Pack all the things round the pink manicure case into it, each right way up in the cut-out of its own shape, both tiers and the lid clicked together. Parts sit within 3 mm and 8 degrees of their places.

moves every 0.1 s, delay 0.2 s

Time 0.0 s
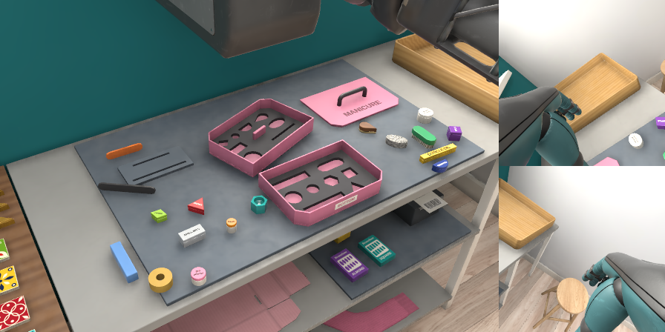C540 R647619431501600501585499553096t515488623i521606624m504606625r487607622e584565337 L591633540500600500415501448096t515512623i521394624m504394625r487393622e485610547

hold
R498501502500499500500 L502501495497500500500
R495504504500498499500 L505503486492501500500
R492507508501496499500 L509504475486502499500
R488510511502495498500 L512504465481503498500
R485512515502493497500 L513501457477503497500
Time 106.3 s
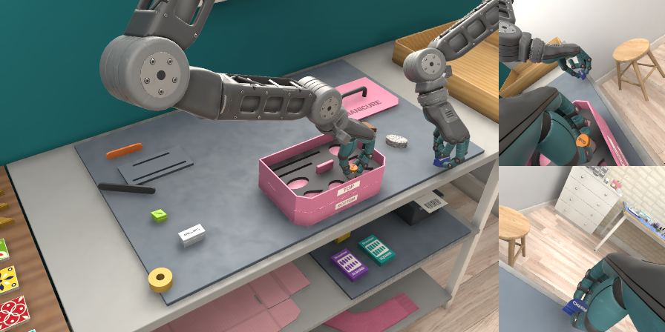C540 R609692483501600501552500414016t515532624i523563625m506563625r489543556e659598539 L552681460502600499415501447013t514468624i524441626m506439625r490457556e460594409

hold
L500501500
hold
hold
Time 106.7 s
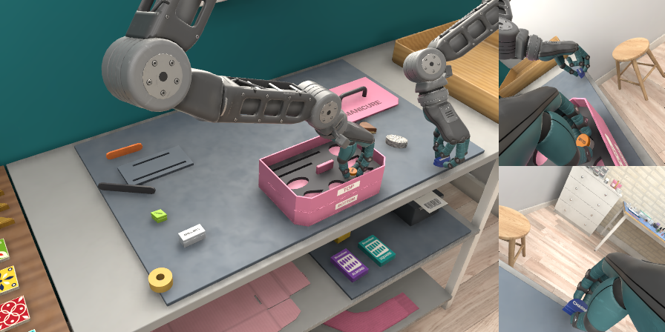C540 R609692483501600501552500414016t515532624i523563625m506563625r489543556e659598539 L552683460502600499415501447013t514468624i524441626m506439625r490457556e460595409

Lt501494499i499504499m500503499
Lt500499500i500500501m500501500
Lt500502500i500498500m500498500
Lt500504500i500496500m500495500
L500501500i500496499
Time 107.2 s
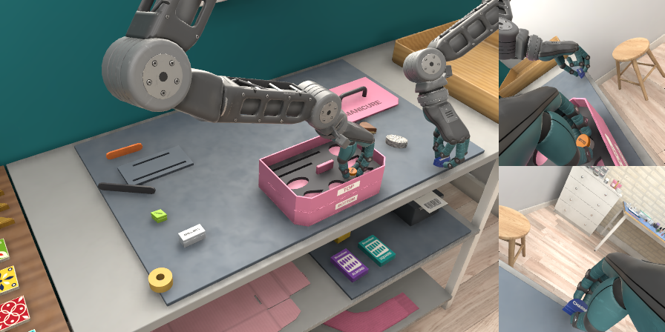C540 R609692483501600501552500414016t515532624i523563625m506563625r489543556e659598539 L552683460502600499415501447015t514469624i524440626m506439625r490457556e460595409

Lt500502500m500498500
Lt501500500i500496500r500501504
Li500497500r500503506
L500499500r500503507
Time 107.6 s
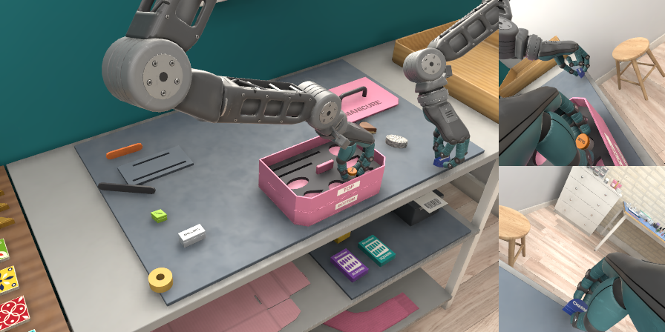C540 R609692483501600501552500414016t515532624i523563625m506563625r489543556e659598539 L552683460502600499415501447022t514472624i524436626m506434625r490457556e460595409

L500497500r500501506
L500494500r500500504
L500490500i500501500
L499486500r500500501
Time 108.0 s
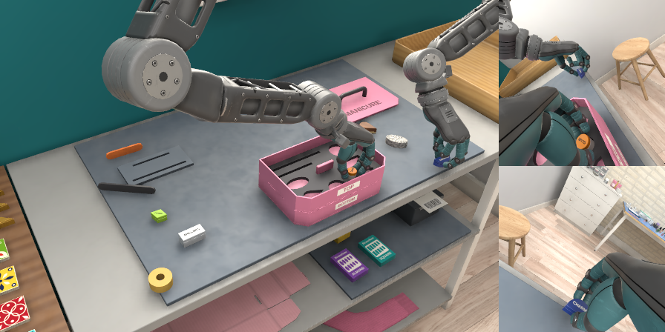C540 R609692483501600501552500414016t515532624i523563625m506563625r489543556e659598539 L552682460502600499415501447023t514472624i524433626m506434625r490460563e460595409

L499485500r500500501
L500488500
hold
hold
